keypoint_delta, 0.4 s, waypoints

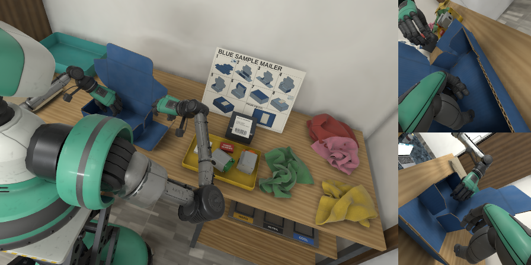R -49 741 728, -12 89 43, -92 -26 28, 36, tips 15 21 124, 22 72 126, 4 72 125, -12 73 122, -28 74 110. L -289 818 797, 5 98 21, -96 -1 28, 30, tips 15 -24 124, 21 -69 125, 4 -70 125, -13 -70 122, -27 -72 109. Base. Camera 854, 10 75 66, 99 -14 0

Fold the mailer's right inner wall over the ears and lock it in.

R543525494468505486479498484t500500500i500500500m500500500r500500499l500500500 L500528500497500500505499497t500500500i500501500r500501500l500500500 B500500500
